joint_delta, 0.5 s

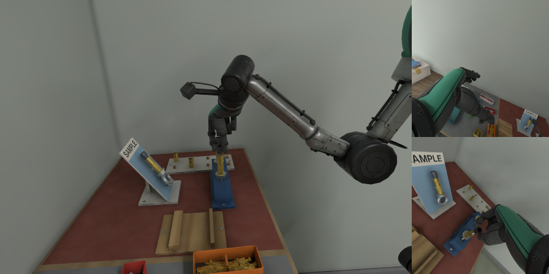R joints 27 0 6 108 -41 -113 52, 469 -359 154, 1 -1 -100, 18 -98 1, 0, tips 5 38 124, 26 55 126, 6 44 70, -10 42 62, -21 41 55. L joints 100 52 -38 131 71 -102 117, 393 118 569, 49 -63 -60, -82 -56 -8, 96, tips 15 12 123, 21 -106 124, 4 -106 125, -13 -107 122, -28 -104 102. Torso joints 308. Base. Camera 531 255 398, -4 -94 -33, -100 7 -7

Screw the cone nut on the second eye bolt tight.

R500500500500500500500501t512505498i494495497m500500500r500500500l500500500 B500500500
